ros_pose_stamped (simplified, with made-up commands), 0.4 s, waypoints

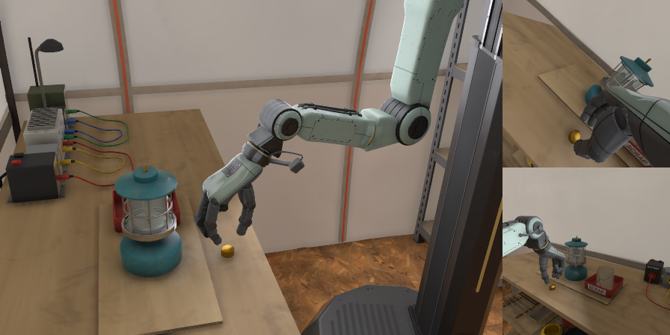R 493 257 60, 0 0 -100, 88 47 0, 39, tips 20 27 149, 31 85 150, 8 85 150, -13 48 80. Base. Camera 406 1183 698, 4 -89 -46, -100 -6 2
pose: {position: {x: 0.4933, y: 0.2572, z: 0.0603}, orientation: {x: -0.516, y: -0.856, z: 0.000, w: 0.000}}
gripper: {position: 0.0394}
thumb: {thumb_x: 0.0195, thumb_y: 0.0268, thumb_z: 0.1489}
index: {index_x: 0.0305, index_y: 0.0851, index_z: 0.1502}
middle: {middle_x: 0.0080, middle_y: 0.0854, middle_z: 0.1500}
ring: {ring_x: -0.0135, ring_y: 0.0485, ring_z: 0.0796}
base: {forward: 0.0000, left: 0.0000, turn_left: 0.000}

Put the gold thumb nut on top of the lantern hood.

pose: {position: {x: 0.4936, y: 0.2574, z: 0.0216}, orientation: {x: -0.520, y: -0.854, z: 0.000, w: 0.000}}
gripper: {position: 0.0389}
thumb: {thumb_x: 0.0196, thumb_y: 0.0275, thumb_z: 0.1486}
index: {index_x: 0.0306, index_y: 0.0857, index_z: 0.1498}
middle: {middle_x: 0.0087, middle_y: 0.0852, middle_z: 0.1497}
ring: {ring_x: -0.0135, ring_y: 0.0485, ring_z: 0.0790}
base: {forward: -0.0001, left: 0.0000, turn_left: 0.000}
